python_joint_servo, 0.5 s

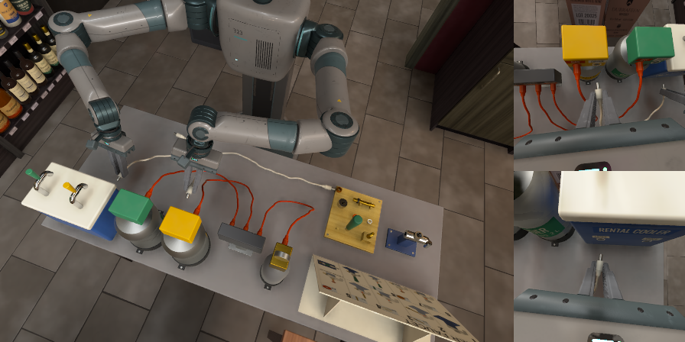R joints 96 53 -100 106 -103 72 -118, 668 -306 100, 32 3 -95, -9 -99 -6, 15. L joints 101 19 -87 94 -96 83 -99, 680 -9 227, 32 -14 -94, 6 -98 17, 15. Torso joints 640. Base. Camera 968 269 1081, -43 -11 -90, -33 94 4
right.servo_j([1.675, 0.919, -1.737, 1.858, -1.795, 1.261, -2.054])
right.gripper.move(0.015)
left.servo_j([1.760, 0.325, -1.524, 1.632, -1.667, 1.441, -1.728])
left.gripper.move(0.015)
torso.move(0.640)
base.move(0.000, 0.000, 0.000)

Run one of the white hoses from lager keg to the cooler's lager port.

right.servo_j([1.639, 0.883, -1.734, 1.746, -1.782, 1.202, -2.222])
right.gripper.move(0.000)
left.servo_j([1.744, 0.301, -1.521, 1.505, -1.667, 1.411, -1.892])
left.gripper.move(0.000)
